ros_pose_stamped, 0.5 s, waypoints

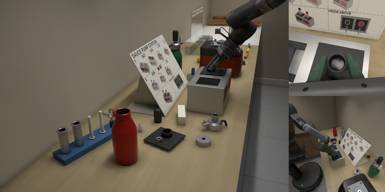R 565 -372 148, 60 16 -79, 26 -97 0, 39. Base. Camera 401 873 540, 35 -85 -40, -93 -36 -4
pose: {position: {x: 0.5652, y: -0.3718, z: 0.1480}, orientation: {x: -0.938, y: -0.122, z: -0.323, w: 0.041}}
gripper: {position: 0.0389}
base: {forward: 0.0000, left: 0.0000, turn_left: 0.000}

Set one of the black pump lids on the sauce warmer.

pose: {position: {x: 0.5652, y: -0.3721, z: 0.1471}, orientation: {x: -0.938, y: -0.122, z: -0.322, w: 0.041}}
gripper: {position: 0.0559}
